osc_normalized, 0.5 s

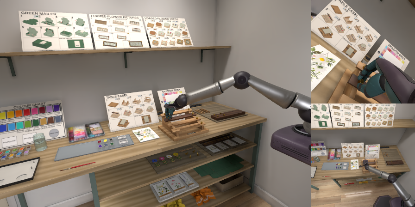R 719 441 130, 31 0 -95, 95 1 31, 7, tips 15 32 124, 23 53 125, 7 55 125, -10 43 57, -22 42 52. Base. Camera -350 997 580, 88 -38 -27, -40 -91 -4

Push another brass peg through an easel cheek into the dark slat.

[0.017, 0.000, -0.041, 0.000, 0.000, 0.000, 1.00, 0.003, 0.011, -0.004, 0.000, 0.000, 0.000, -0.002, -0.006, 0.001, 0.000, 0.000, 0.000, 0.000, 0.000, 0.000, 0.000, 0.000, 0.000]
